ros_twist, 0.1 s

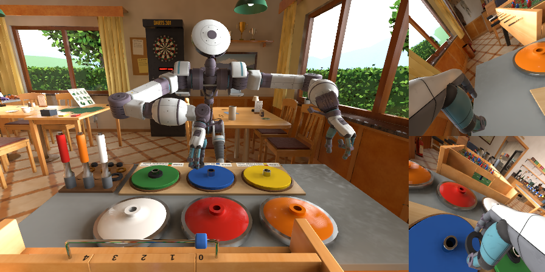R 619 -68 99, 1 0 -100, 94 -34 0, 60, tips 22 17 153, 30 96 154, 6 98 154. L 665 576 172, -1 0 -100, -94 -35 1, 35, tips 21 -20 153, 21 -96 155, 8 -54 93. Base. Camera 1502 -51 505, -96 1 -29, 1 100 1

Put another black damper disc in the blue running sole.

right_twist: {linear: {x: 0.004, y: 0.067, z: -0.006}, angular: {x: 0.00, y: 0.00, z: 0.00}}
right_gripper: {position: 0.044}
right_thumb: {thumb_x: 0.000, thumb_y: 0.000, thumb_z: 0.000}
right_index: {index_x: 0.000, index_y: 0.000, index_z: 0.000}
right_middle: {middle_x: 0.000, middle_y: 0.000, middle_z: 0.000}
left_twist: {linear: {x: 0.000, y: 0.000, z: 0.000}, angular: {x: 0.00, y: 0.00, z: 0.00}}
left_gripper: {position: 0.035}
left_thumb: {thumb_x: 0.000, thumb_y: 0.000, thumb_z: 0.000}
left_index: {index_x: 0.000, index_y: 0.000, index_z: 0.000}
left_middle: {middle_x: 0.000, middle_y: 0.000, middle_z: 0.000}
cmd_vel: {linear: {x: 0.000, y: 0.000}, angular: {z: 0.00}}
